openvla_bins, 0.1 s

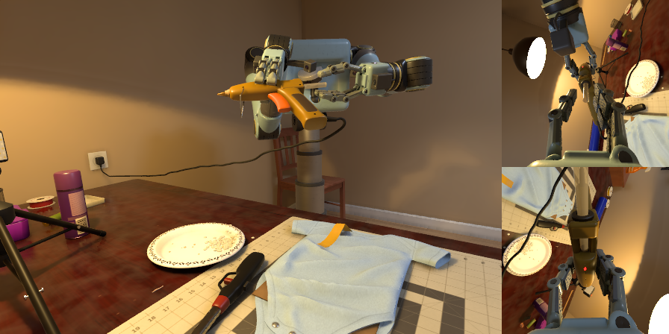R 31 -167 590, -20 70 -69, 0 -70 -71, 34. L 160 -186 607, -98 14 -12, 7 89 45, 31. Camera 1044, -5 -98 -19

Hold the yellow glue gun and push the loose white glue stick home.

128 128 128 128 128 128 1 136 128 129 128 128 128 76
